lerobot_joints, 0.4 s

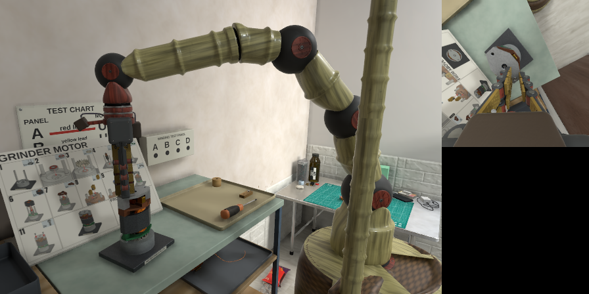R joints -57 20 14 69 0 77 166, 389 546 190, 0 0 -100, -94 33 0, 16. Torso joints 68. Camera -244 781 440, 74 -64 -22, -65 -76 0
{"j1.pos": -56.6, "j2.pos": 20.0, "j3.pos": 13.6, "j4.pos": 69.2, "j5.pos": -0.1, "j6.pos": 77.0, "j7.pos": 166.2, "grip.pos": 12, "t1.pos": 67.6}

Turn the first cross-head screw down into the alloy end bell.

{"j1.pos": -56.1, "j2.pos": 20.5, "j3.pos": 13.4, "j4.pos": 68.5, "j5.pos": 0.1, "j6.pos": 77.5, "j7.pos": 121.9, "grip.pos": 12, "t1.pos": 67.7}
